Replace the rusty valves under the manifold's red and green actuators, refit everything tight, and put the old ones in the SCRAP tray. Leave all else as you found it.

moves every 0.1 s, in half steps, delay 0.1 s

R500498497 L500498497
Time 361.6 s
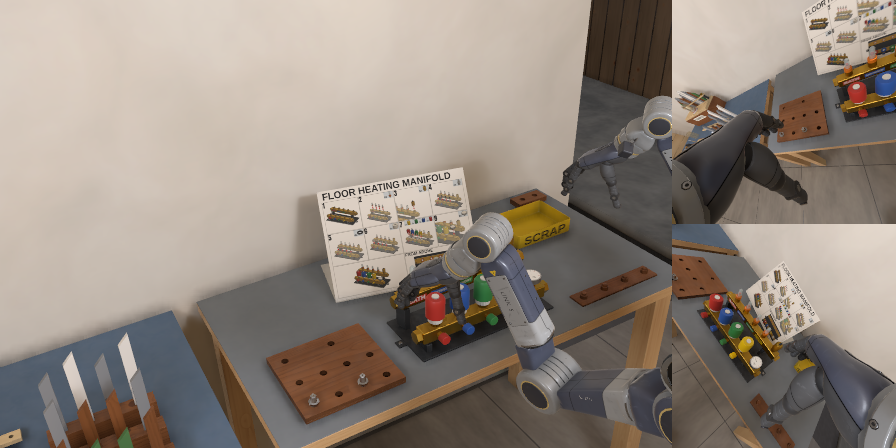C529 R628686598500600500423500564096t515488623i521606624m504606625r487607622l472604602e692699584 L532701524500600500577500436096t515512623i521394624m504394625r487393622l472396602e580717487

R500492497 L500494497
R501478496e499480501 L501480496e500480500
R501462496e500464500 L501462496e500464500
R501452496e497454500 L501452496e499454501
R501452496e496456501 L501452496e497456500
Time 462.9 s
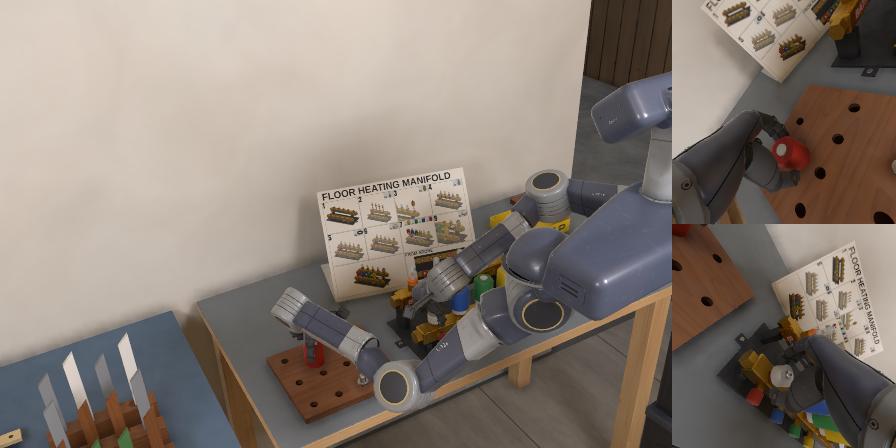C529 R540753584529594518448499586039t517522624i524575626m507577626r490540566l479539559e604680590 L466763571500600500494500400052t515486624i524420625m506419625r490460566l479461560e516719491

R525500532m500496499
R496500527t499499500i499495499m500499500
R472498518i500499500
R463498494
R466498475e472500467
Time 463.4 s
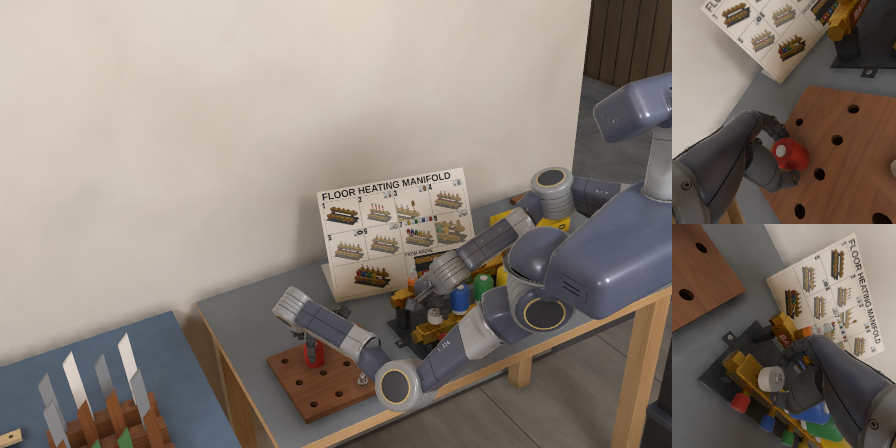C529 R541754590530594518449500586040t512518624i524573625m506573625r490540566l479539559e607680593 L466762571500600500494500400052t515486624i524420625m506419625r490460566l479461560e516719491

R483496465t505505500e477500474
R508496469t505507500e495498493
R532500484t502504500e513496515
R545500504t500501500
R539500521t499499500
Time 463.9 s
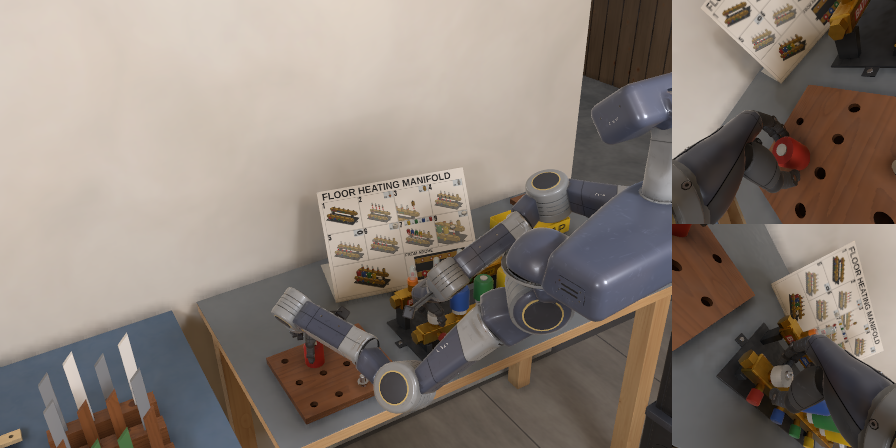C529 R541753584528594518448499586040t516521624i525577626m507576626r490540566l479539559e605680591 L466762571500600500494500400052t515486624i524420625m506419625r490460566l479461560e515719491

R525500532
R498500528i498495499
R472500518i499498500
R463500494i499500500
R467498476i500501500
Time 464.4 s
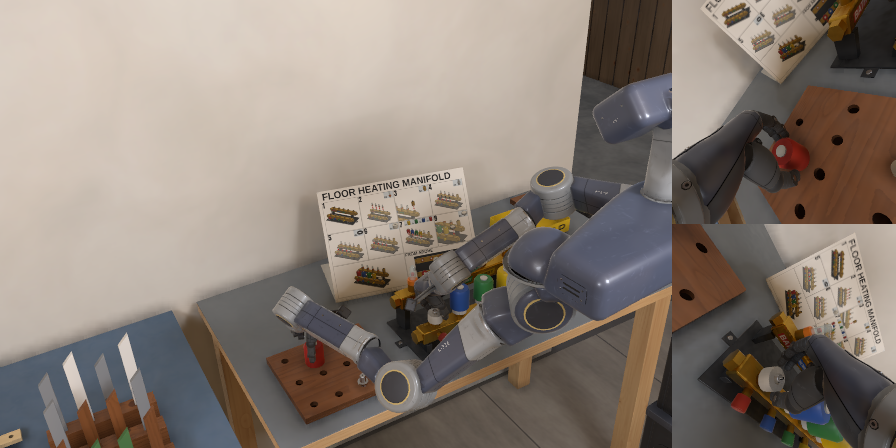C529 R541754590530594518449500586041t512517625i523573625m506573626r490540566l479539559e607680593 L466762571500600500494500400052t515486624i524420625m506419625r490460566l479461560e516719491

R483496465t505505500e479498474
R507496468t506506500e490494489
R532498484
R545500504t500501500
R541502522t499500500
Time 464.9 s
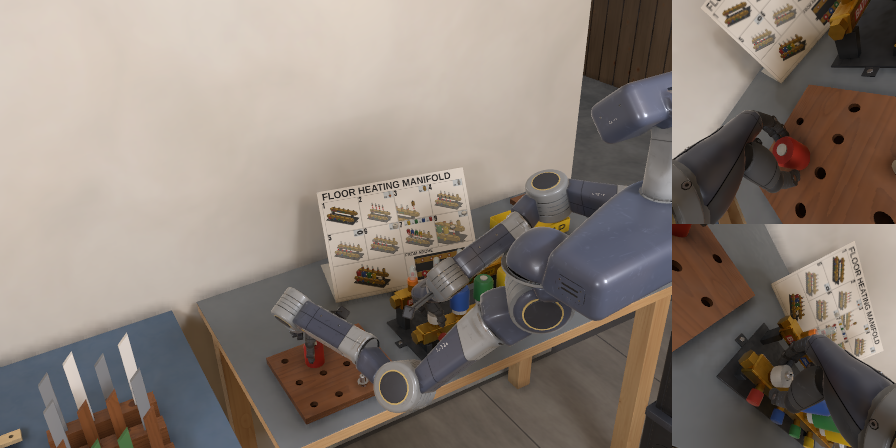C529 R540753584528594518448499586040t516521625i524576625m507577626r490540566l479539559e604680589 L466762571500600500494500400052t515486624i524420625m506419625r490460566l479461560e516719491

R525500532i500495500
R498498528t499499500i500495500
R472498518500500500500i500499500
R463500494499490502500
R467498476498482504500e488494488
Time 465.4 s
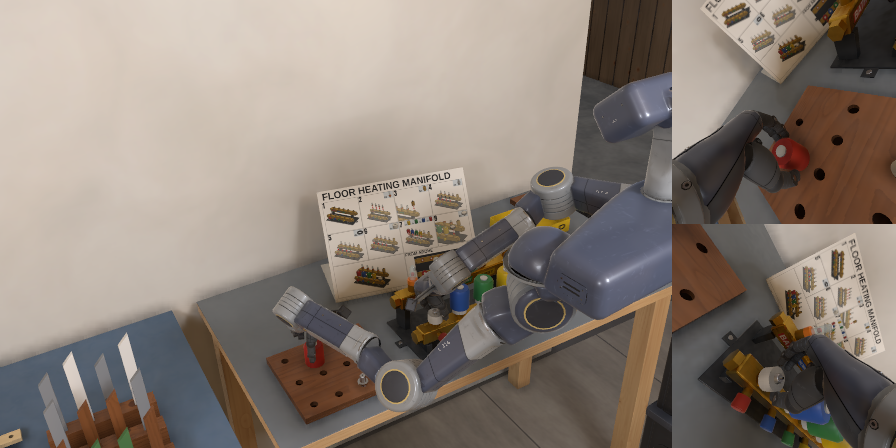C529 R540754589529594518446500584042t512516625i524573625m506573626r490540566l479539559e606680592 L466762571500600500494500400052t515486624i524420625m506419625r490460566l479461560e516719491

R488496465497478505500t504505500
R511496468497478505500t505508499
R534498485497478505500t502504500
R541498502496478505500t500501500
R522500510496480503500t499499500
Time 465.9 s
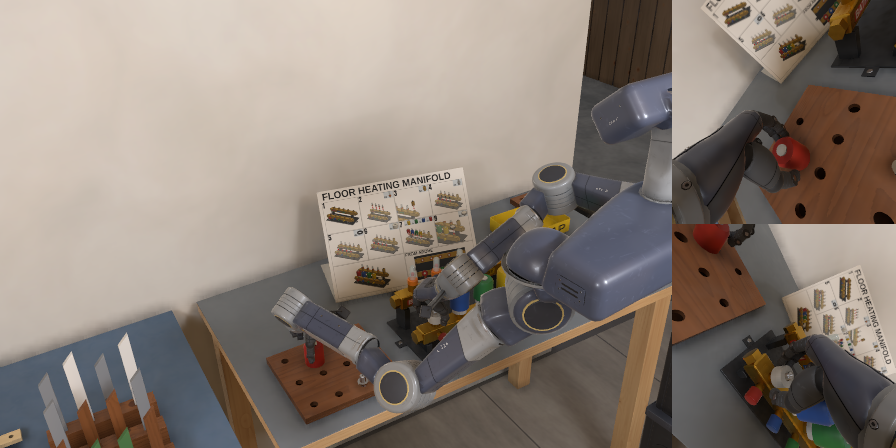C529 R541753584520596521430499571040t516521625i524576626m506577626r490540566l479539559e611678598 L466762571500600500494500400052t515486624i524420625m506419625r490460566l479461560e515719491

R495500511496480503500e514494513
R488498507i499495500m500497499
R495498502500496500500i500498500m500499500
hold
Ri500501500m500501500
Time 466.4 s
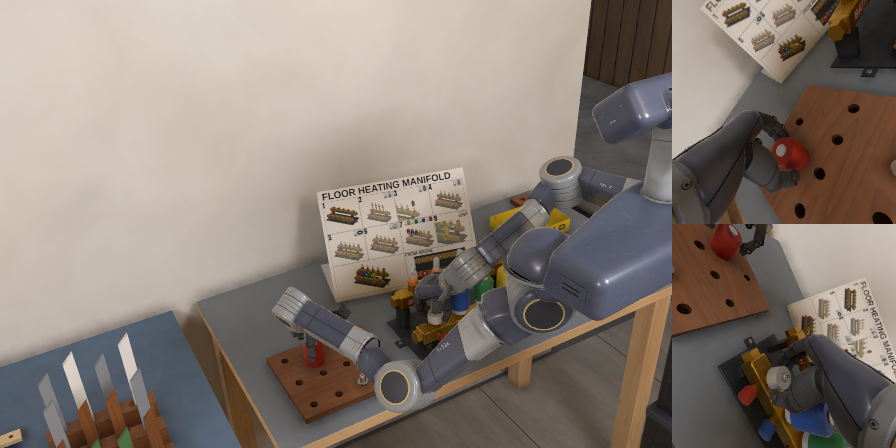C529 R540753586517596522423499564037t515521624i524572626m506573625r490540566l479539559e613677600 L466762571500600500494500400052t515486624i524420625m506419625r490460566l479461560e516719491

Rt500504500i500495500m500496500
Rt500505500i500494500m500495500
Ri500494500m500495500
Rt500501500i500499500m500495500
R503498499499502502500t501506499i499495499m500497499
R504500500498514499500t502520494i499489496m500491496r500500498l500501498
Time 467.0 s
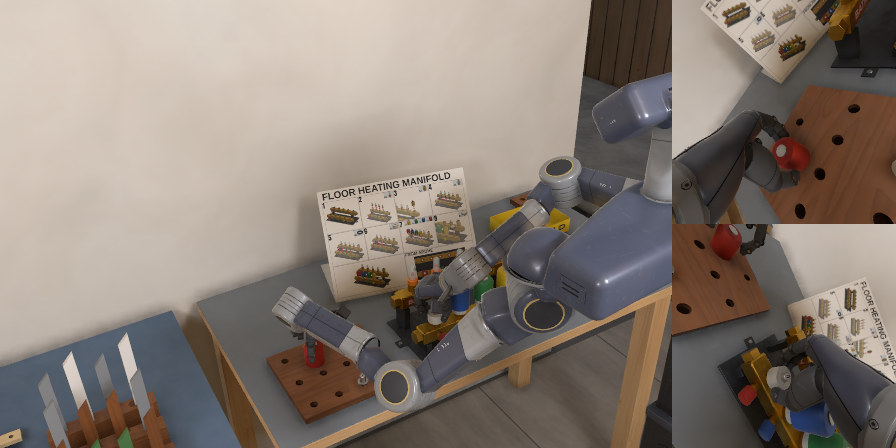C529 R540754586517596522423499564030t515523625i524569626m506568626r490540566l479539559e613677600 L466762571500600500494500400052t515486624i524420625m506419625r490460566l479461560e516719491

R504500500498528499500t503532489i498483495m499486494r500500497l501500497
R503498499500536500500l501501497
R502498501500536500500t505531489i497482495m499486495r500500497l501501498e474506475
R502498501500536500500t507534487i497481494m500485494r500500497l500500498
R502498501500536500500t508535486m500484494l500500498
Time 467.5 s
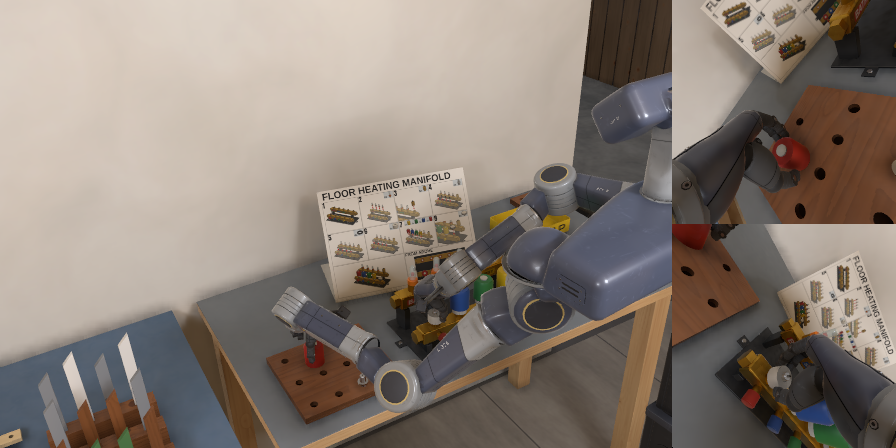C529 R540754586522596515444500583025t512526624i525566625m505566625r490540562l479540556e608680594 L466762571500600500494500400052t515486624i524420625m506419625r490460566l479461560e516719491

R502498501500536500500r500500497l500500498
R502498501501536498500l500501498
R502498501501536498500t509535485r500501497l500501498
R504498502500536500500
R504498502500536500500e479502470
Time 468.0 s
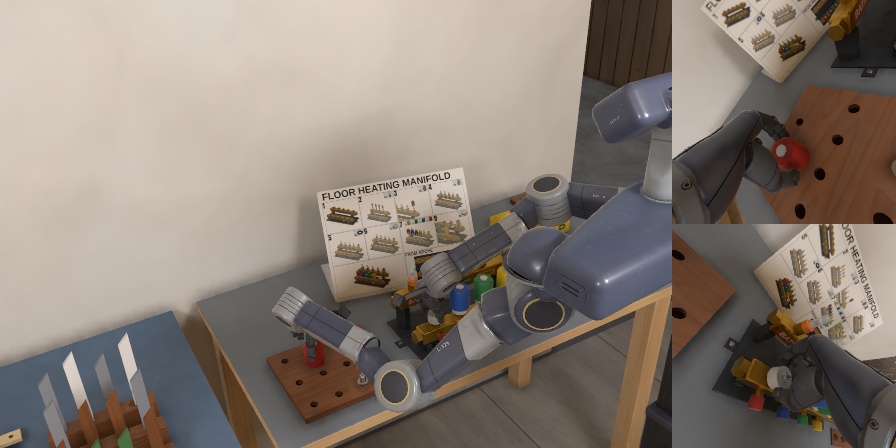C529 R540754586526596508471500596025t511526624i525566625m506566625r491540558l479541553e603682588 L466762571500600500494500400052t515486624i524420625m506419625r490460566l479461560e516719491

R504498502498534499500t511535485i496482494m499484493r499501499l500501499
R504498502498522499500
hold
Rt513535485r500501499l500500499
hold
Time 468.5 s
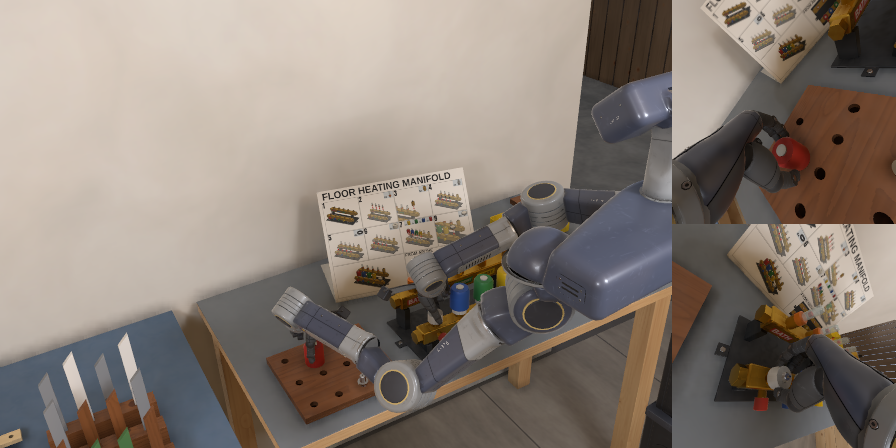C529 R540754586527596502492500600024t511526624i525566625m505566625r490542556l478542551e600683584 L466762571500600500494500400052t515486624i524420625m506419625r490460566l479461560e516719491

Rt510527490i496486495m500488495 Lt500495500i500504500m500504500
Rt503510498i499495499m500496499 Li500505500m500505500
Rt500499500i500501500m500501500r500499501l500500501 Lt500495500i500505500m500505500
Rt500499500i501502500m500502500 Lt500496500i500501500m500505500
Rt500498500i500503500m500504500 Lt500501500m500505500
Rt500497500i500504500m500505500 Lt500494499i500504499m500503499r500500499
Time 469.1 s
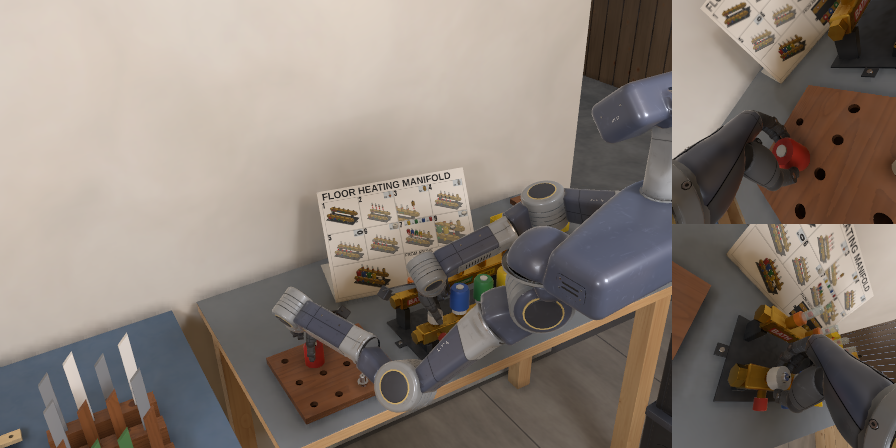C529 R540754586527596501493500600029t510523624i526567625m505567625r490541557l478542551e600683584 L466762571500600500494500400043t515482624i524424626m506425625r490460566l479461560e516719491

Rt503494500i499507500m500506500r500499502l501498502 Lt502478495i499512498m500509497r500500497l500499498
Rt504496500i499505500m501504500r500499506l500499502 Lt503464489i498518496m499515495l501500497
Rl501498505 Lt504461486i498519495m499517494r500500497l501499497
Rt502500500i499500500m501501500l500500504 Lt504461486i498521495m499519493r500500497l501499497
R503494499t501501500r500500502 L503496499r500500497
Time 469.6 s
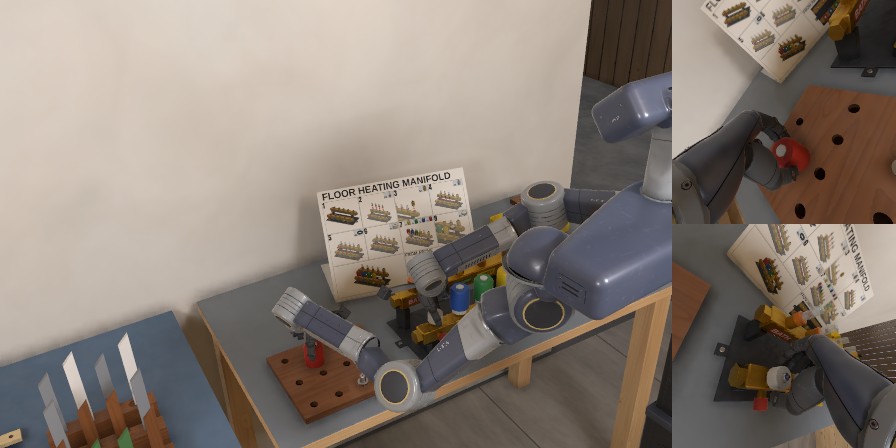C529 R540754586527596501493501600041t514518624i525574625m506574625r490540562l478540554e600683583 L466762571500600500494500400039t515480624i524426625m506426625r490460563l479461557e516719491

R503472499r500500502l500500502 L503486499r500500497l500500498
R503446499r500500502 L504472500r500499497l500500498
R508422502r500500502 L509448500
R516408508l501500501e510450525 L515428501t503462486r500499497l500499498
R537412520 L531416506
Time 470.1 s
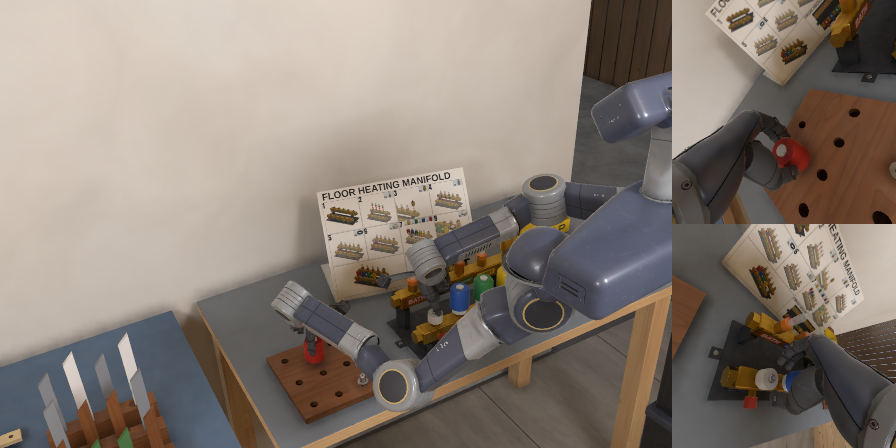C529 R540743586527596501493501600040t515519624i524574625m506574625r490540565l478540558e601678586 L467757571500600500494500400039t515479624i524426625m505427625r490459559l479460553e515718490

R560426533500500500500 L549414508
R578446546l500499501e560446564 L567420512r500499499l500499499e497496501
R590464554e571424560 L581434516e500498500
R595480556e577422552 L592450517e504504502
R598490555e583446549 L596460517e508510506
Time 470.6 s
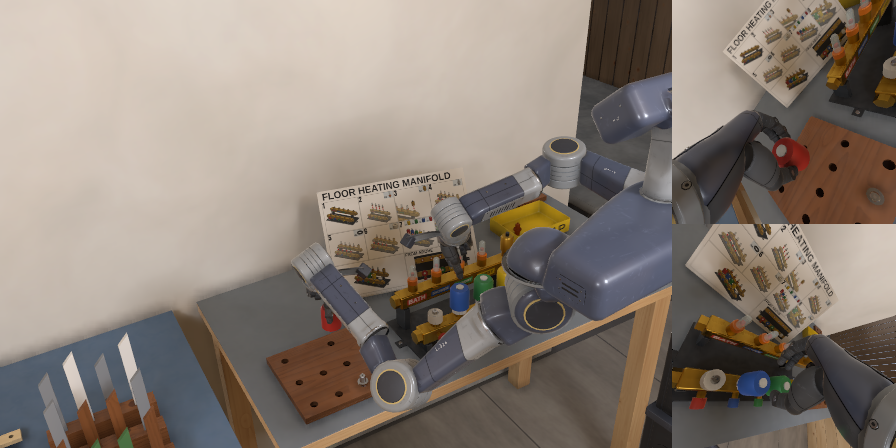C529 R556726596527596502493500600040t515519624i524574625m506574625r490540566l479539560e615663601 L481736574499600500494500400039t515479624i524426625m505427625r490458557l478458551e514717489

R598496555e589470545 L600472519e512514512
R597498557e594482540 L603480521e513514515
R597498557e597486533 L603486521e514514518
R595500556e599486525 L603490521e515512520
R595500556e602484518 L604494519498500499500
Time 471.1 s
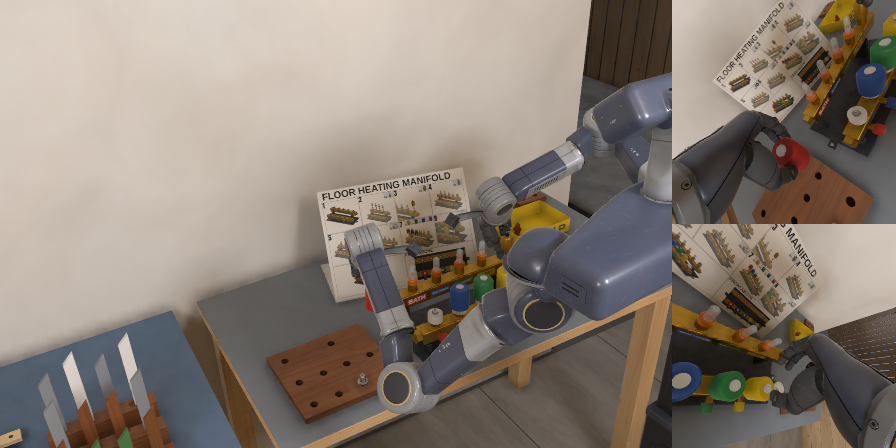C529 R582725612527596501493501600040t515519624i524574625m506574625r490540566l479539560e640653613 L507729579499600500494500400039t515479624i524426625m505427625r490458556l478458551e517721491

R597500557e604486510 L604500519
R598502555e607500504 L598504518
R595500556 L590510516
R593502556e609514490 L570518511
R594504554e608522483 L546524506
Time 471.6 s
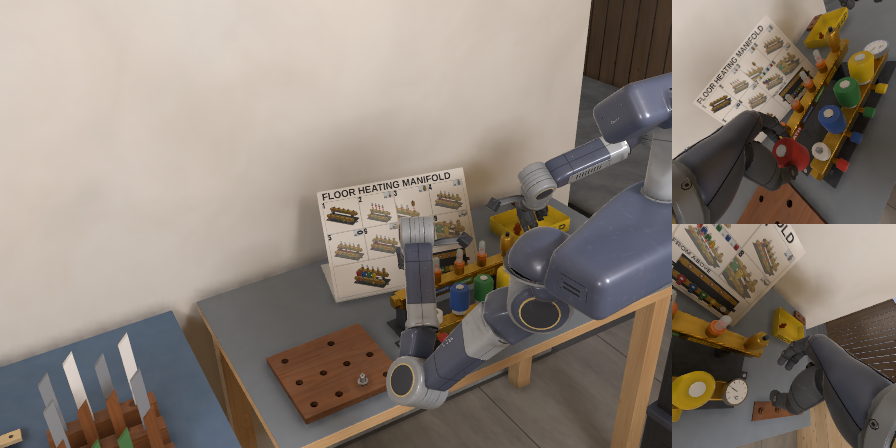C529 R608725627527596501493501600040t515519624i524574625m506574625r490540566l479539560e670651615 L534730585500600500494499400039t515479624i524426625m505427625r490458556l478458551e522724498

R592506553e604534477 L521532503
R587506550e596534471 L507538499
R570510540 L499526497
R549510528
R524506514
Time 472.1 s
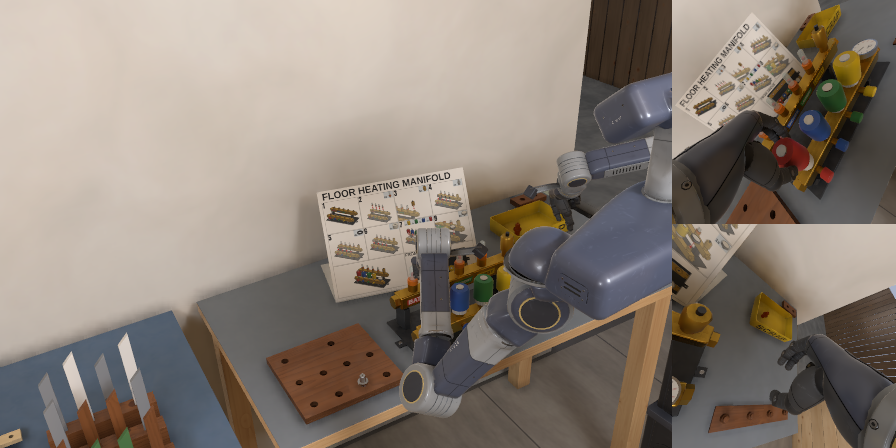C529 R631727641527596501493501600040t515519624i524574625m506574625r490540566l479539560e696658608 L540738586500600499494499400039t515479624i524426625m505427625r490458556l478458551e527729496

R507502503 L499498497
hold
hold
hold
hold
R500498496 L499498497
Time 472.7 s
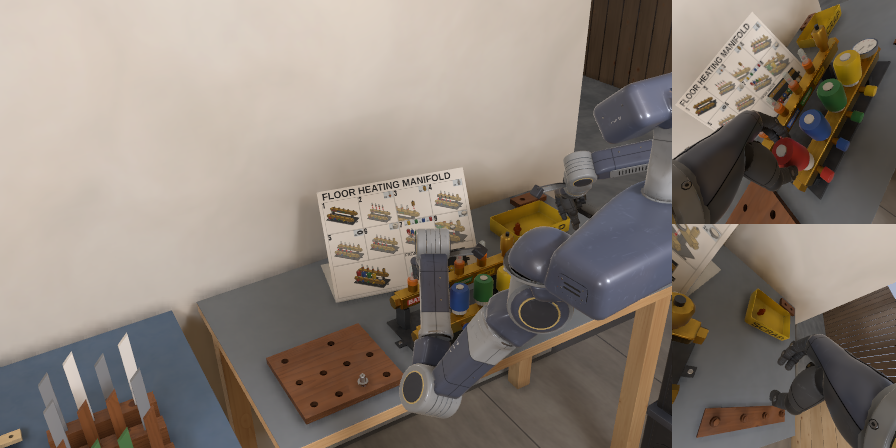C529 R635728643527596501493501600040t515519624i524574625m506574625r490540566l479539560e699658606 L540738586500600500494499400039t515479624i524426625m505427625r490458556l478458551e527729496

R498498495 L497500496t505462486i497521494m501519494r500499499
hold
hold
hold
L502498496503500499500
L500500491509500500500
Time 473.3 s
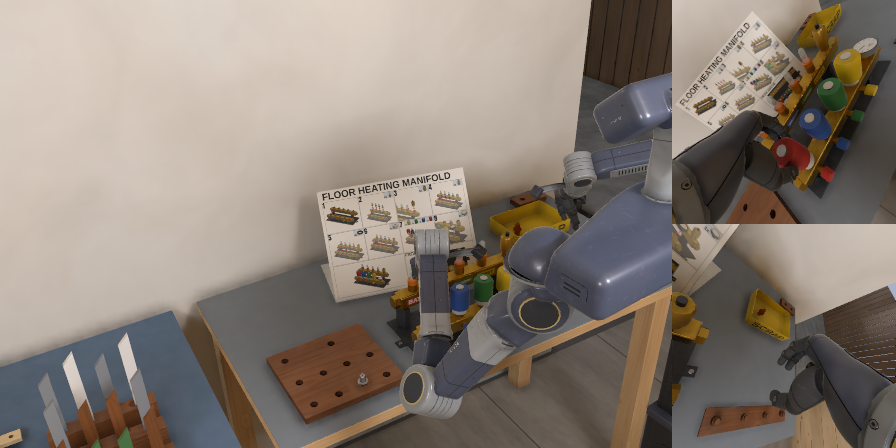C529 R634728643527596501493501600040t515519624i524574625m506574625r490540566l479539560e699658606 L540738586500600499494499400039t516480624i524426625m507427625r490457556l478458551e527729496

L500504487515498501500
L499506484518498500500
L500506487519500498500
L500506491
L500508496
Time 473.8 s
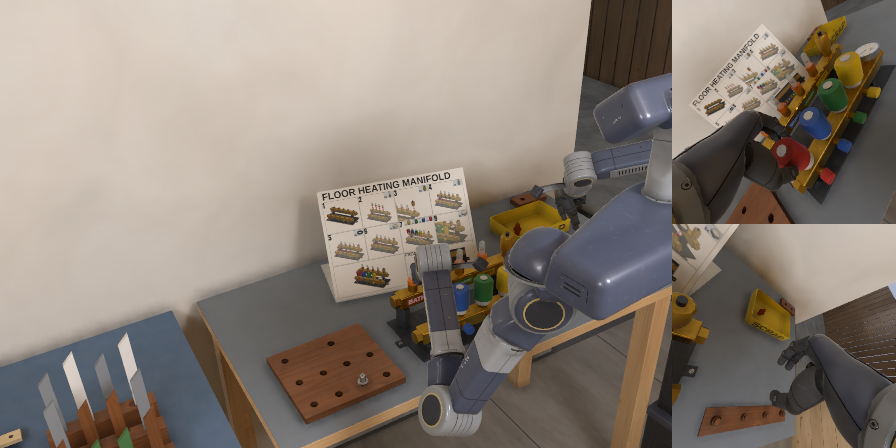C529 R634728643527596501493501600040t515519624i524574625m506574625r490540566l479539560e699658606 L540740584501599513495513401039t516480624i524426625m507427625r490457556l478458551e536736488

L501510498
L500508500
L501504503
L502502505497500501500
L501502507488500501500
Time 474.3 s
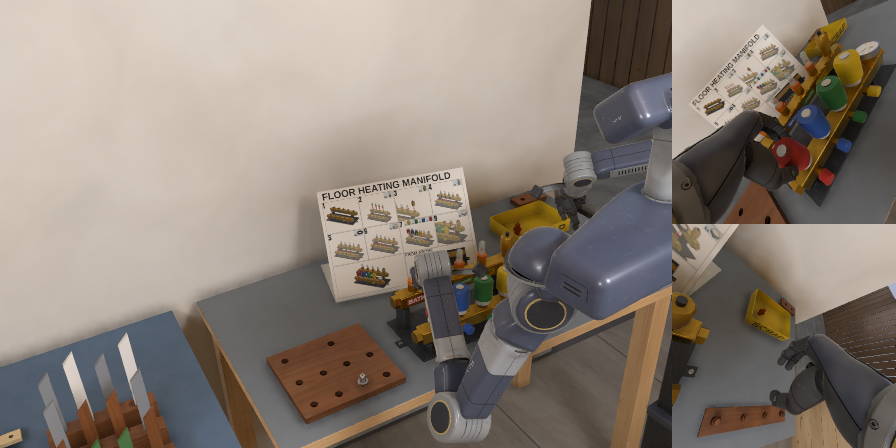C529 R634728643527596501493501600040t515519624i524574625m506574625r490540566l479539560e699658606 L540742584501599514495514401039t516480624i524426625m507427625r490457556l478458551e539737487

L501504507482500500500
L499504506484500501500
L501504503488500501500
L501504498
L501504498498500499500
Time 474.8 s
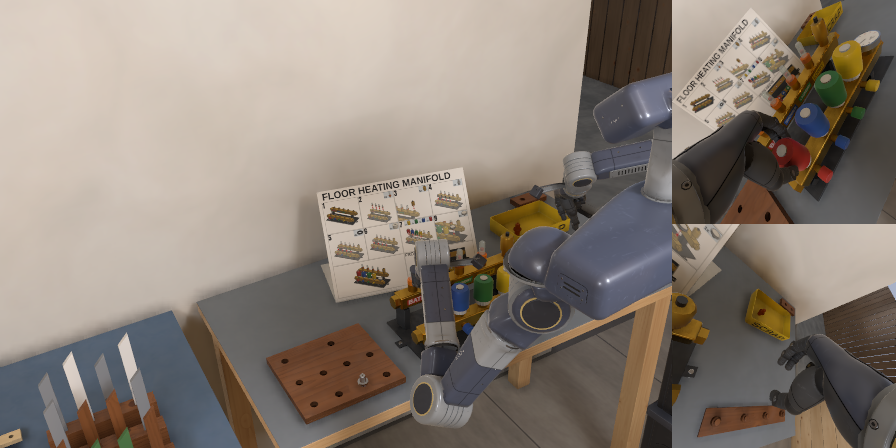C529 R634728643527596501493501600040t515519624i524574625m506574625r490540566l479539560e699658606 L540743586500600501495501400039t516480624i524426625m507427625r490457556l478458551e531732493

L502508496
L502510496
L501508498
hold
L501498498500500500500
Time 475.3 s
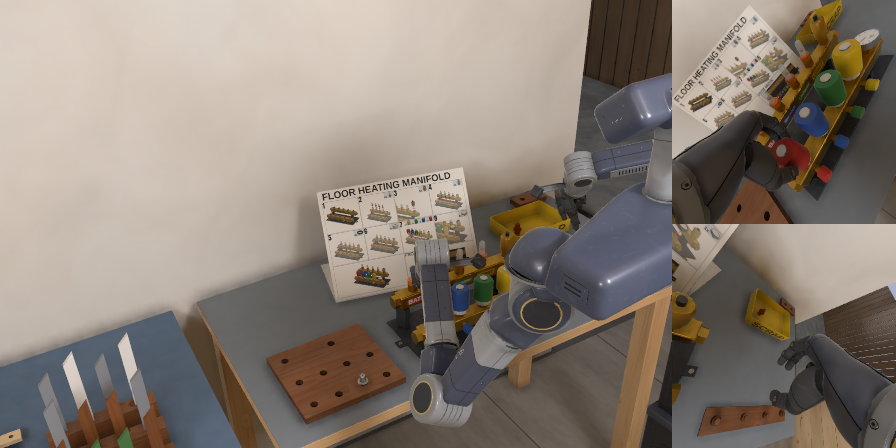C529 R634728643527596501493501600040t515519624i524574625m506574625r490540566l479539560e699658606 L540744586500600501495501400039t516480624i524426625m507427625r490457556l478458551e531732493

hold
L501500498
hold
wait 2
L502496496
L502494496
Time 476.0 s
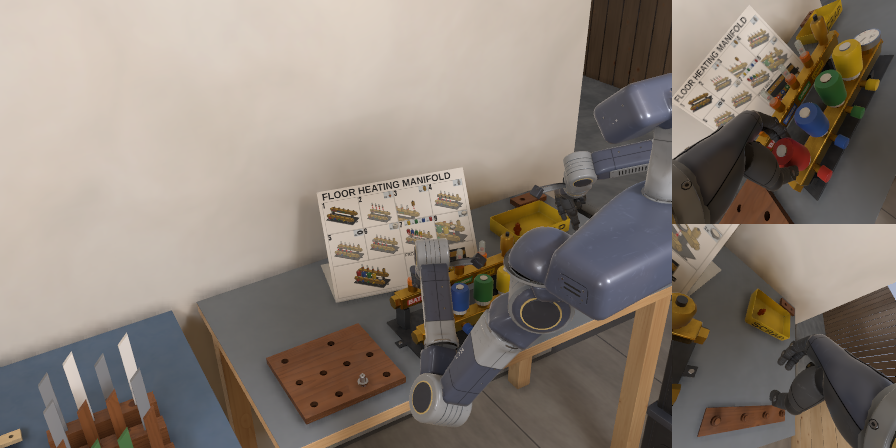C529 R634728643527596501493501600040t515519624i524574625m506574625r490540566l479539560e699658606 L540744586500600501495501400039t516480624i524426625m507427625r490457556l478458551e531732493

hold
hold
L502494496500500500500t503470491i497516496m499514495
Lt501490498i499506499m500505499
Lt500501500i500499500m500499500
Lt500502500i500498500m501498500
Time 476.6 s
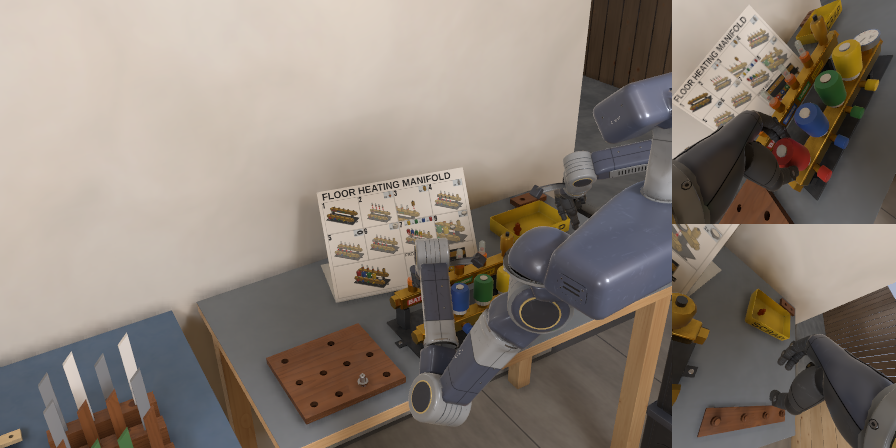C529 R634728643527596501493501600040t515519624i524574625m506574625r490540566l479539560e699658606 L540744586500600500495500400041t515481624i524425625m506426626r490457556l478458551e531732493

Lt500503500i500497500m500497500
Lt500504500i500497500m500497500
Lt500506500i500494500m500494500r500502504l501502503
Lt500504500i500497500m500496500l500501503
Li499499500m500499500r500502507l500502505
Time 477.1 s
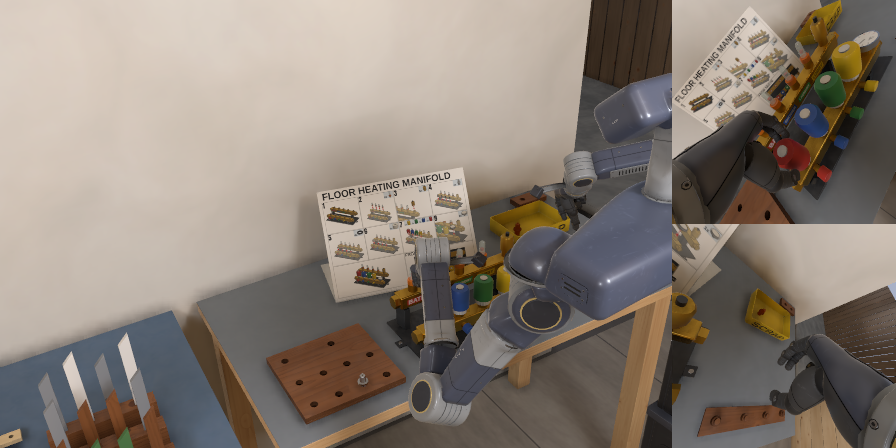C529 R634728643527596501493501600040t515519624i524574625m506574625r490540566l479539560e699658606 L540743585500600500495500400053t515487624i524419625m507419626r490458558l478459553e531732493

Lt500499500r500500504
L499496497t500499500r500500504l500500503
L499480497l501500502
L503462499r500500502
L510454503r500500502l500500501
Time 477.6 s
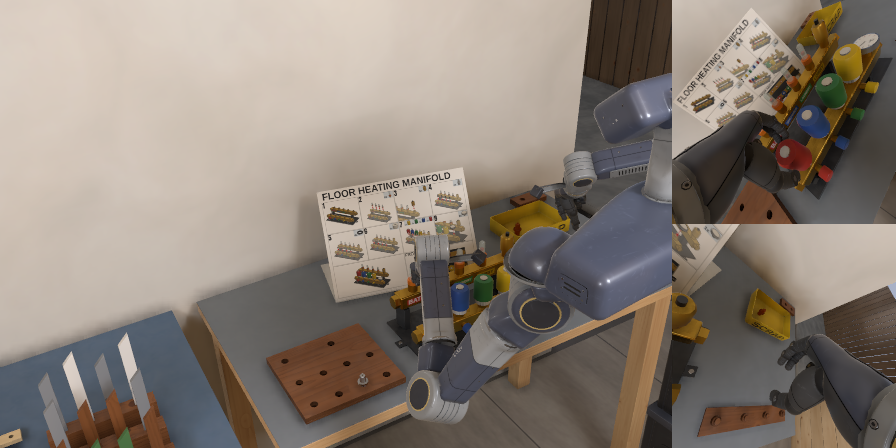C529 R634728643527596501493501600040t515519624i524574625m506574625r490540566l479539560e699658606 L540739586500600500495500400053t515487624i524419625m507420626r490459565l479460558e529730495

L522458510l500500501
L542470520r500501501
L561482529
L576490536l500501501
L581496539e505480560
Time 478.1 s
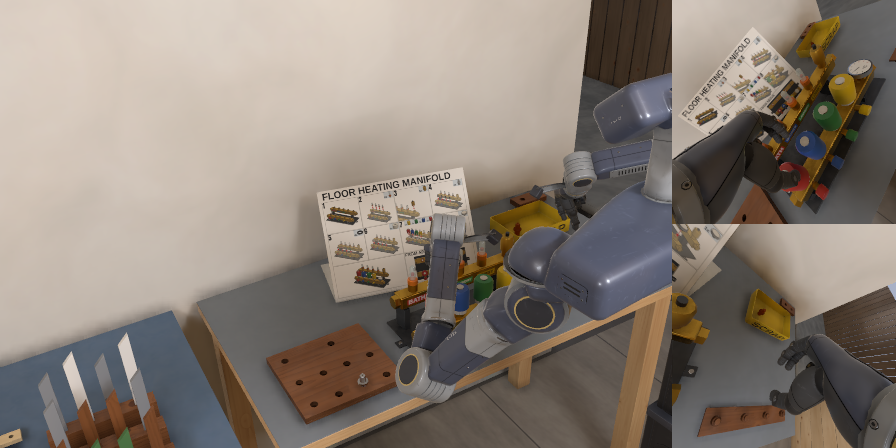C529 R634728643527596501493501600040t515519624i524574625m506574625r490540566l479539560e699658606 L550732591500600500495500400053t515487624i524419625m507420626r490460566l478460559e526726504

L579500538
L572500534
L559500526500502500500
L542498518
L523498509
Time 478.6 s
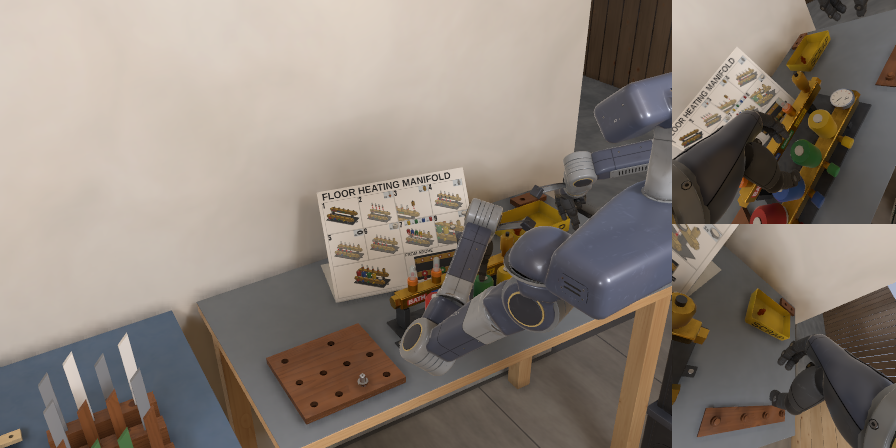C529 R635728643527596501493501600040t515519624i524574625m506574625r490540566l479539560e699658606 L569732601500600500494499400053t515487624i524419625m507420626r490460566l478461560e529722519

hold
hold
hold
hold
L499514497
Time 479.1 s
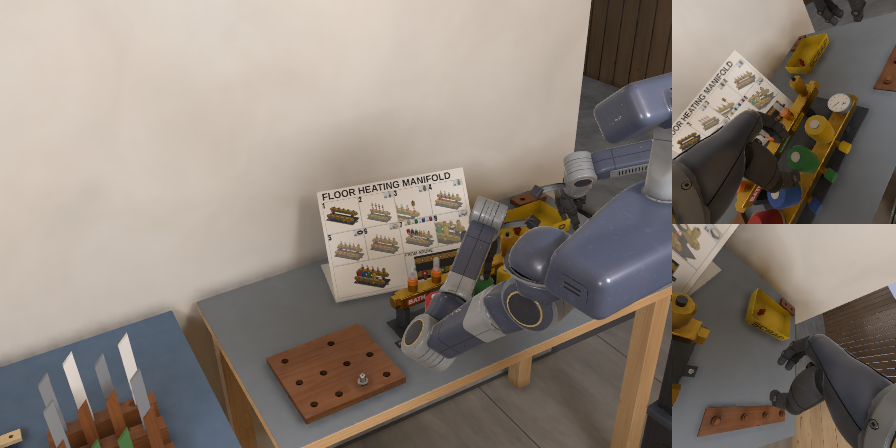C529 R634728643527596501493501600040t515519624i524574625m506574625r490540566l479539560e699658606 L571732602500600500494500400053t515487624i524419625m507420626r490460566l478461560e530721522

L497532496
L497542496
L499540497
L499534497
L500526496e502510486
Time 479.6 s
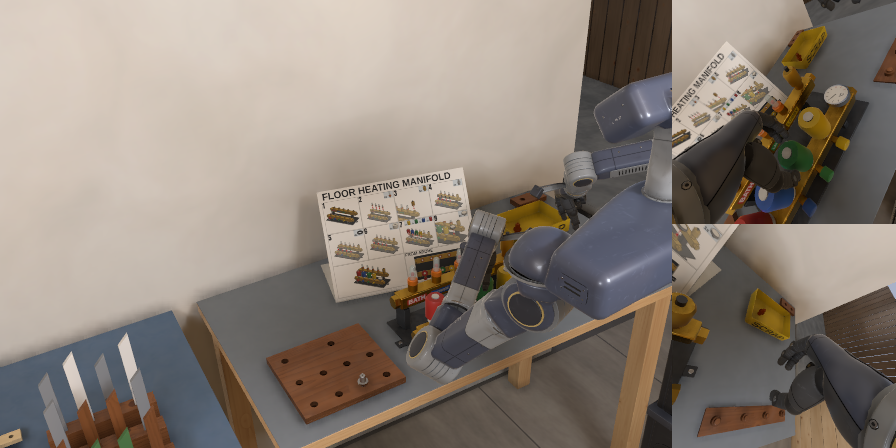C529 R634728643527596501493501600040t515519624i524574625m506574625r490540566l479539560e699658606 L571741601500600500494500400053t515487624i524419625m507420626r490460566l478461560e532725517

L500514496e499504493
L499504497e499500497
hold
hold
Lt500496500i500504500m500505500
Lt500495500i500505500m500506500
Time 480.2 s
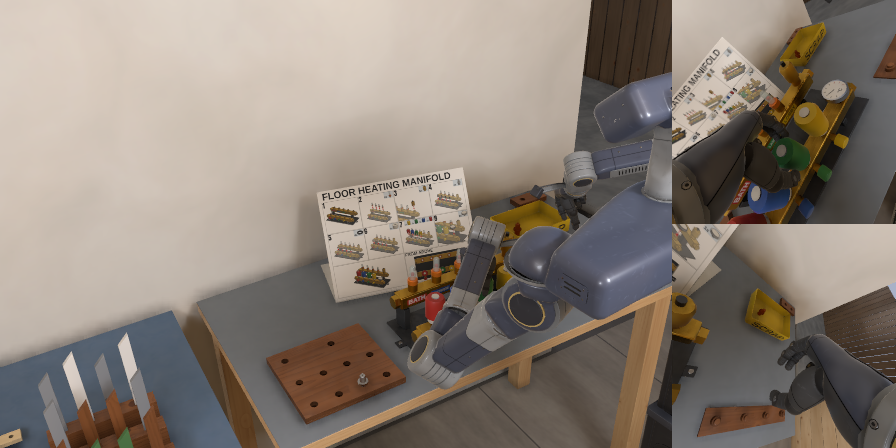C529 R634728643527596501493501600040t515519624i524574625m506574625r490540566l479539560e699658606 L571744601500600500494500400053t515487624i524419625m507420626r490460566l478461560e532727515

Lt500495500i500505500m500506500
Lt500496500i500505500m500506500
Lt500496500i501500500m500501499
Lt500493499i500503499m499505498l501500499
Lt501478495i499511498m499512496r500500497l501499498
Lt503465489i498518496m499519494l501500497
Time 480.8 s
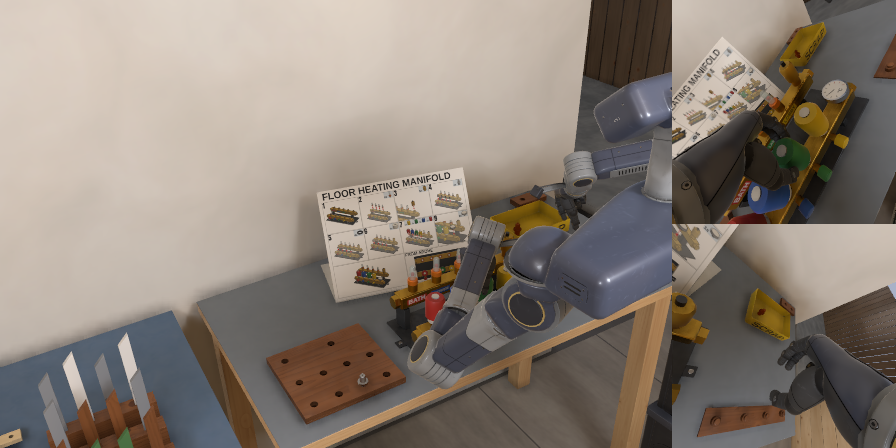C529 R635728643527596501493501600040t515519624i524574625m506574625r490540566l479539560e699658606 L571744601500600500494500400042t515481624i524424625m506425625r490460566l479461559e532727515

Lt504463487i498520496m499520493r500500497l501500497
Lt504462486i497521495m500521492r500500497
Lr500500497l500500498
Lt504462486r500500497l500500498
L499496497500498500500r500500497l500500498
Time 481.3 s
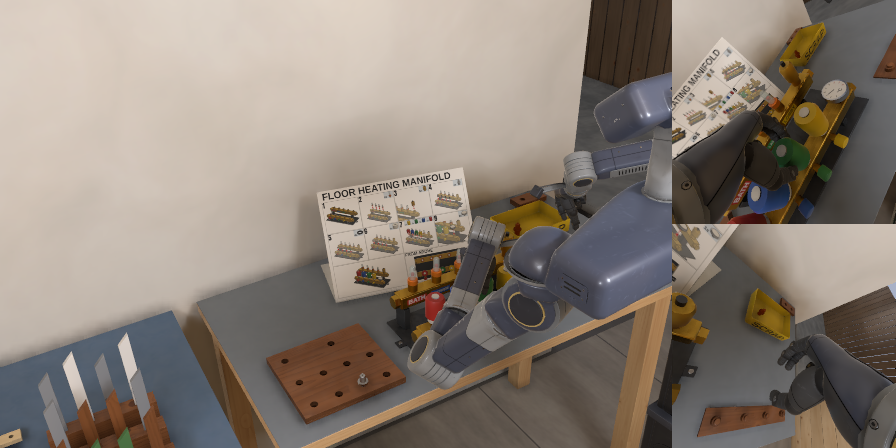C529 R634728643527596501493501600040t515519624i524574625m506574625r490540566l479539560e699658606 L571744601500600500494500400039t515479624i524426625m507426625r491460561l479461555e532727515

L499492497
L499486497r500499498l500499498
L499472497
R496496494 L500456496
R483494485 L495440496r499499499l500499499
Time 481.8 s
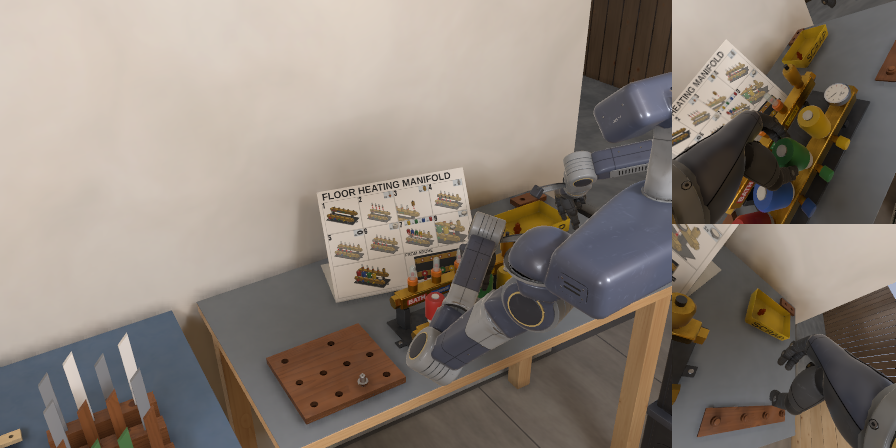C529 R634728643527596501493501600040t515519624i524574625m506574625r490540566l479539560e699658606 L571740601500600500495500400039t515480624i524426625m507427625r491460558l479460552e532726516

R464492474 L486424493
R443492462 L466424488e469464518
R428492450 L445436480m499521493r500499499l500499499e465470499
R418494443 L422456474e467486476
R416496440 L408478469e470500457
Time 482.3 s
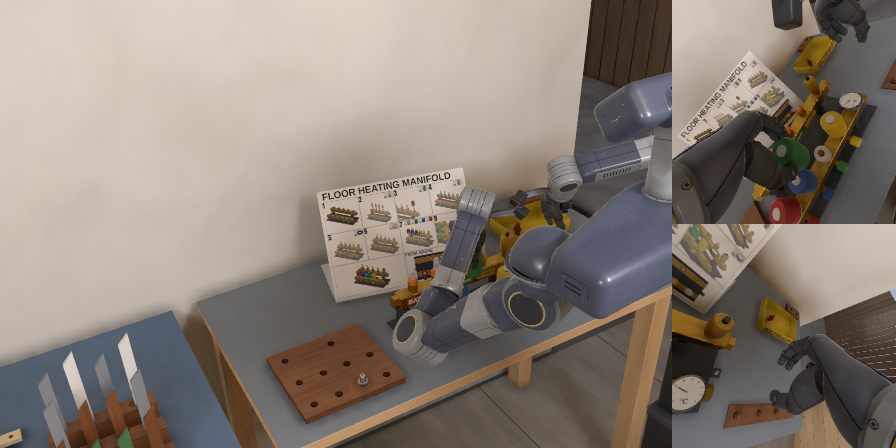C529 R621727634527596501493500600040t515519624i524574625m506574625r490540566l479539560e688659612 L562722599500600500495500400039t515480624i524426625m506427625r490458557l478459551e526718521

R415498442 L403492467r500499499e474506448
R417498442 L403498467e479508446
R417500442 L402502469500500500500e482506449
R417502442e391494497 L404504470e485506453
R418506443e391484488 L404506470e488502456
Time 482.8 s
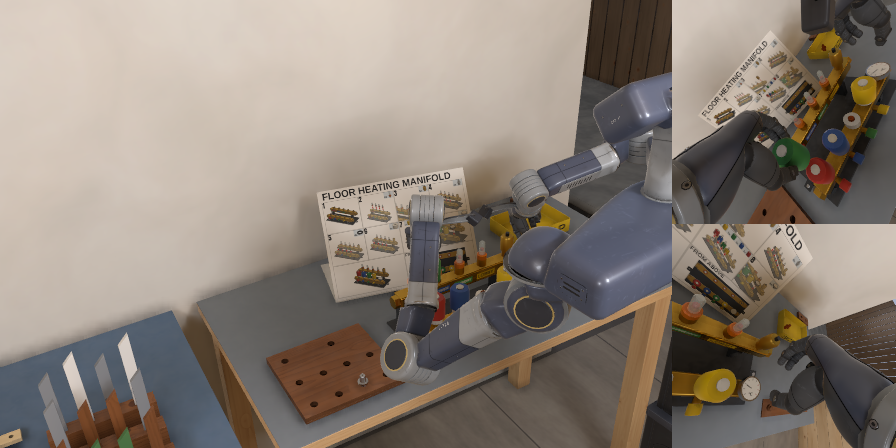C529 R595727617527596501493501600040t515519624i524574625m506574625r490540566l479539560e655661617 L532721590500600500495500400039t515480624i524426625m506427626r490457556l478458551e519719505

R418510443e393482478 L404508470e489500459
R420518444e397488471 L405510468
R426528447502500501500e403508467 L405512468
R438542457 L406514470
R456554468 L406518473
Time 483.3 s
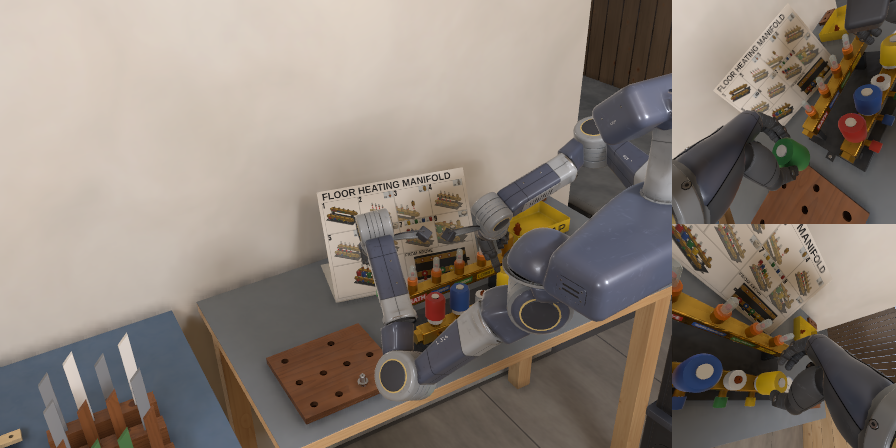C529 R576732604528596502493500600040t515519624i524574625m506574625r490540566l479539560e633659611 L508724583500600500495500400039t515480624i524426625m506427626r490457556l478458551e516719497

R477554483 L409524472
R495546493 L412528471
R503526499 L414534472
R503508499 L417542474
R503500499 L421554475e494490490
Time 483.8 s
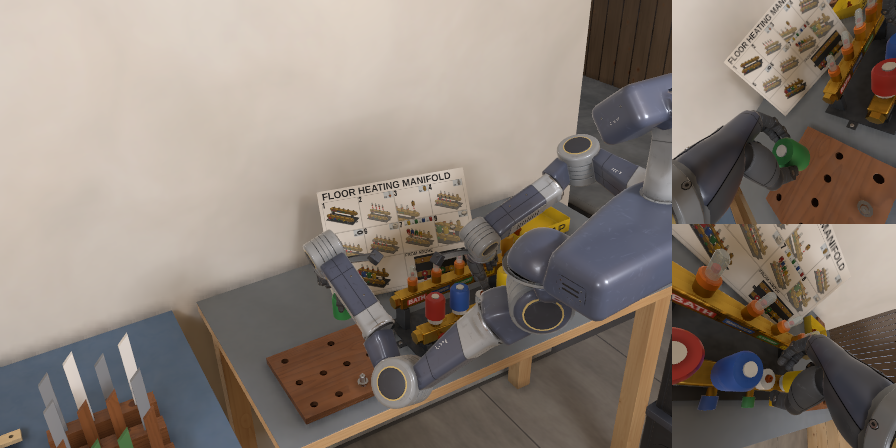C529 R571744601527596502493500600040t515519624i524574625m506574625r490540566l479539560e624668608 L480734575501600500495500400039t515480624i524426625m506427626r490457556l478458551e514717492

L429564477
L445572480
L462576486
L483566494
L495550497
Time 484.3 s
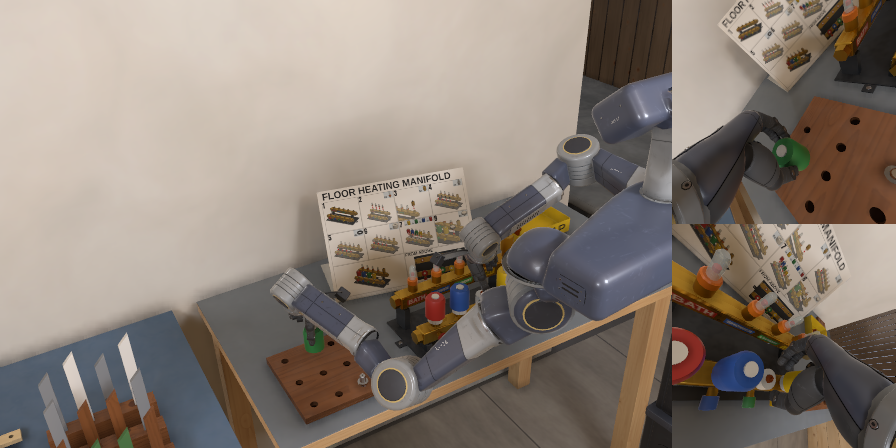C529 R571744601527596502493500600040t515519624i524574625m506574625r490540566l479539560e624668608 L466752571501600500495500400039t515480624i524426625m506427626r490457556l478458551e514717491

L501526498
hold
hold
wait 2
R504500500 L504496500
L506496501
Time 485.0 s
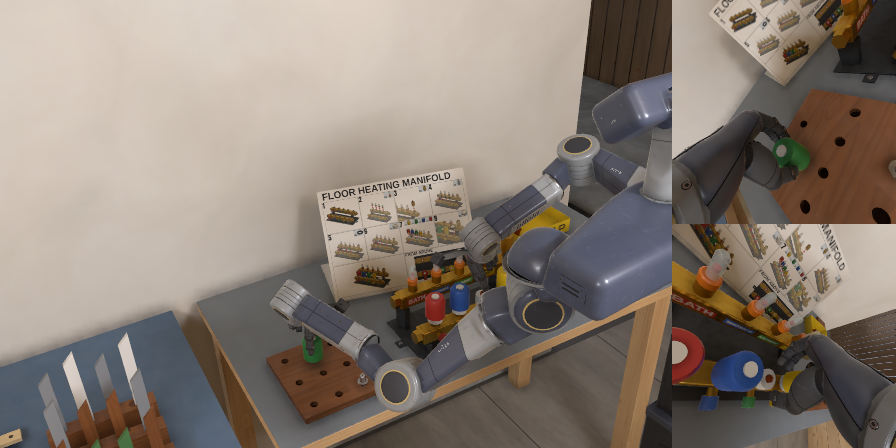C529 R571744601527596502493500600040t515519624i524574625m506574625r490540566l479539560e624668608 L466757571500600500495500400039t515480624i524426625m506427626r490457556l478458551e516719492

R504498500
hold
hold
hold
R504522500 L503508499
R504542500e491518496 L503520499
